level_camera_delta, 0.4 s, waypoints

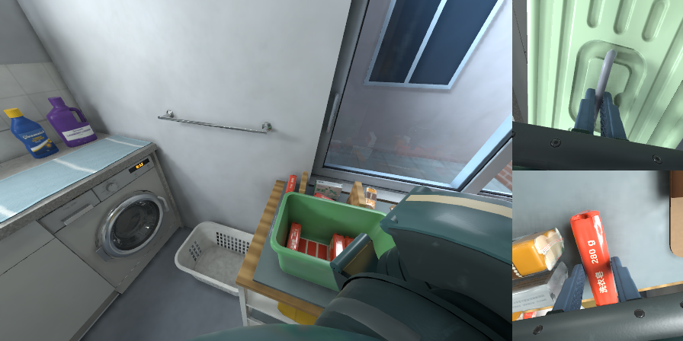R 728 515 207, 1 100 -1, 35 1 94, 36. L -602 309 -103, -20 97 14, 79 24 -56, 9. Base. Camera 608, 0 58 81, 100 0 0

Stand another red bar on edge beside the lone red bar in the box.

R499450502499499500490 L501499500500501501491 B500500499
